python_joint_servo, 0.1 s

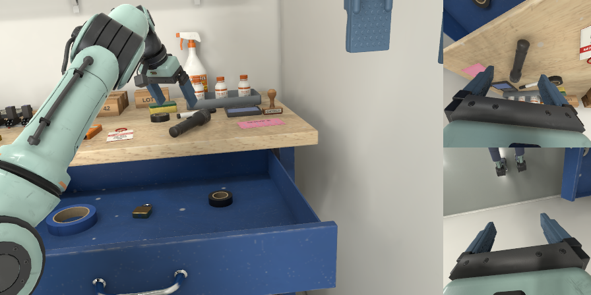R joints -52 28 -3 43 -22 115 39, 296 24 407, 0 0 -100, 0 100 0, 94. L joints 48 26 -59 50 55 70 -40, 119 788 251, 29 41 -86, -82 57 0, 94. Torso joints 209. Camera 173 -187 416, 6 95 -30, 99 -8 -7
right.servo_j([-0.914, 0.497, -0.056, 0.755, -0.376, 2.009, 0.689])
right.gripper.move(0.094)
left.servo_j([0.833, 0.461, -1.021, 0.880, 0.957, 1.216, -0.697])
left.gripper.move(0.094)
torso.move(0.209)

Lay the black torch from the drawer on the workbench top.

right.servo_j([-0.914, 0.498, -0.056, 0.754, -0.376, 2.010, 0.689])
left.servo_j([0.685, 0.321, -1.078, 0.996, 0.830, 1.214, -0.687])
